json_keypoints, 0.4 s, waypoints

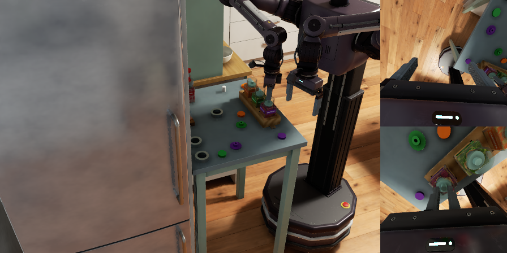R 318 -91 1005, 0 1 -100, -81 -59 -1, 16. L 488 217 1195, 0 0 -100, 0 -100 0, 110. Base. Camera 1537 994 2058, -47 -65 -60, -80 60 -3
{"right": {"points": [317.6, -91.4, 1125.3, 332.4, -79.9, 1005.4, 303.1, -101.2, 1005.2]}, "left": {"points": [488.5, 216.8, 1314.8, 488.3, 151.8, 1194.9, 488.3, 281.8, 1194.8]}, "base": [0.0, 0.0, 0.000]}

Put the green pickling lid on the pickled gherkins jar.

{"right": {"points": [454.5, -116.3, 1122.4, 469.0, -105.0, 1002.5, 439.8, -126.2, 1002.4]}, "left": {"points": [488.3, 217.0, 1314.6, 488.1, 151.9, 1194.6, 488.0, 281.9, 1194.6]}, "base": [0.0, -0.1, 0.000]}
